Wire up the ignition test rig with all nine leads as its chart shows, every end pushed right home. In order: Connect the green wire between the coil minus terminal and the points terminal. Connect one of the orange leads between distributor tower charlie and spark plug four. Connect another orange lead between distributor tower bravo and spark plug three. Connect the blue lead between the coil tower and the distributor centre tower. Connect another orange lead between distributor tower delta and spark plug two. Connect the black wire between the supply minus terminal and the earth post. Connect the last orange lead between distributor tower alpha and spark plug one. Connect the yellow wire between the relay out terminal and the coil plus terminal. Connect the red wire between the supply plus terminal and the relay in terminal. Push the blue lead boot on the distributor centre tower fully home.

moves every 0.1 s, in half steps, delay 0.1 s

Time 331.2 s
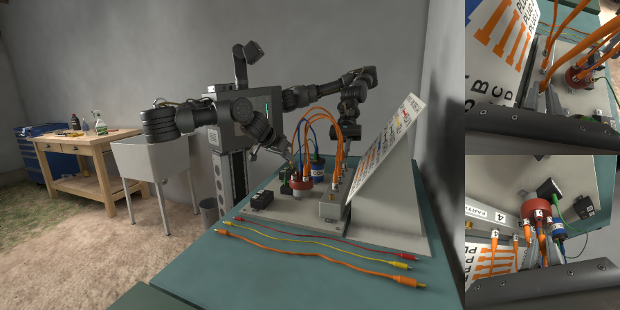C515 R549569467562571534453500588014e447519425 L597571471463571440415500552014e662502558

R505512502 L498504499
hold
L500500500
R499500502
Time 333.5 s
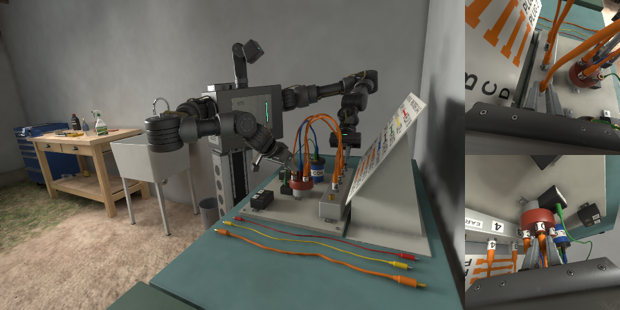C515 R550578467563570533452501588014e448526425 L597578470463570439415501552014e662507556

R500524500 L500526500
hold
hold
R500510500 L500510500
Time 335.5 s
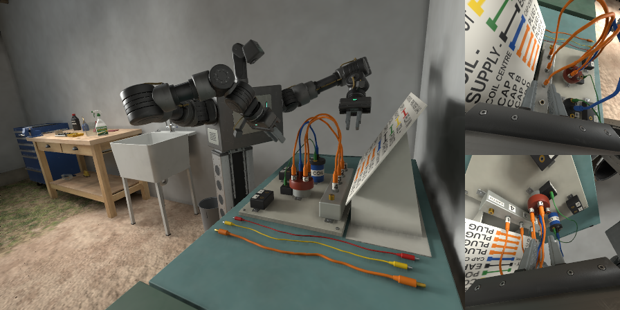C515 R538543458558574533449501586022e434504429 L609543479466574442414500551022e662491575

R527410455485480524500 L490408508524494487500e452406471
R534424445480476528500e609376536 L484422510527490484500e443404465
R537440438478474529500e620362559 L483438514532490484500
R538454436476472529500e625366579 L484454517532490484500
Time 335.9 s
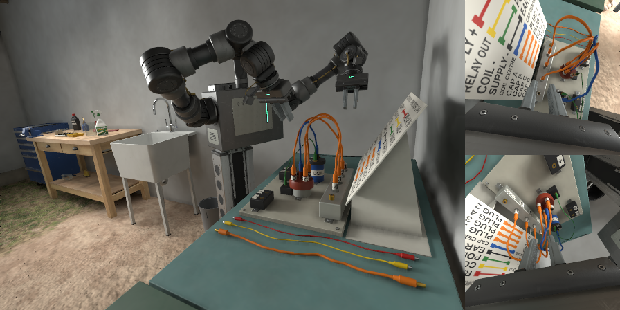C515 R543526448540586532437500578022e451482433 L607525481476586455412500547022e653472570

R534468441476474524500e621386586 L484468515529490485500
R525480454481482518500e597424573 L489480510520492489500
R516486465486488511500e570454554 L491488505514496493500
R507494479493494506500 L497494503
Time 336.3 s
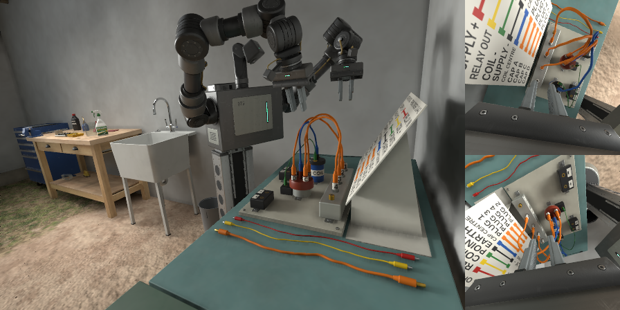C515 R549519438522595524426500567022e474460449 L604519484486594469409500541022e641459563

R504498491497498503500 L497498501503500497500
L498500499501500498500
hold
L500500500
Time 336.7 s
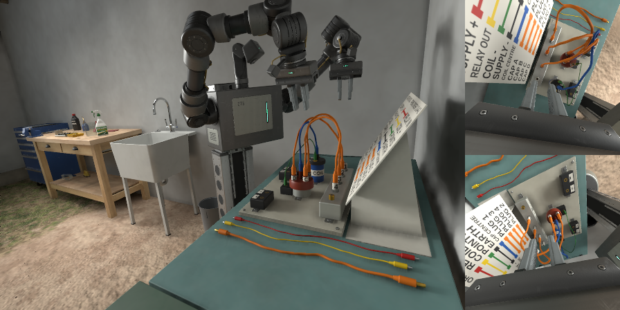C515 R550519436519595523424500565022e479457453 L604518484487595472409500541022e639457561

B500500502
B500500508
B500500518
B500500528
R503500503 L503500503 B500500537
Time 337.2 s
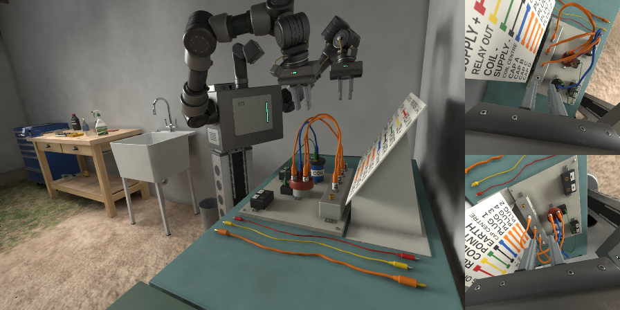C515 R553519437519595523423500564022e482457452 L606518486488595471408500539022e639457565

L503500503 B500500545
B500500553
B500500560
R501500503 L501500503 B500500567
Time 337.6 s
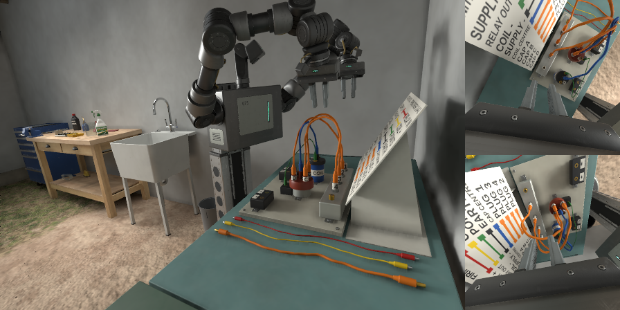C515 R569519444516595525415500553022e496457450 L615519499492595470404500527022e638457582

B500500572
B500500575
R500498500 B500500580
B500500580
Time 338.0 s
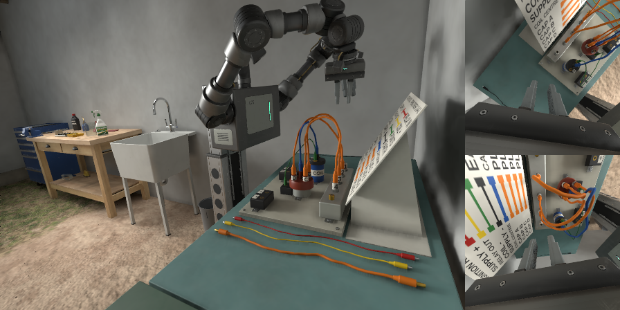C515 R594519460510595528406500534022e521457451 L627519524498595469400500506022e632457610

B500500582
R499500502 B500500583
B500500582
B500500579
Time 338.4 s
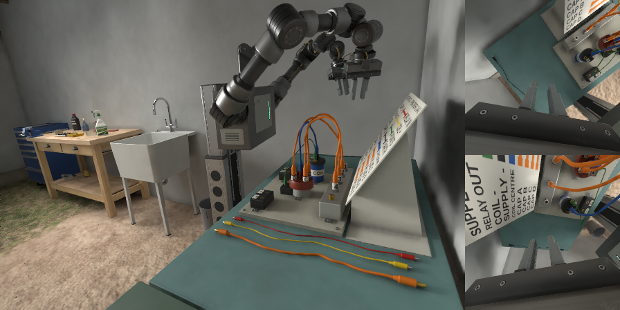C515 R617519485503595530401500510022e549457458 L634519555506595469402500481022e618457639

B500500575
B500500569
B500500565
B500500558
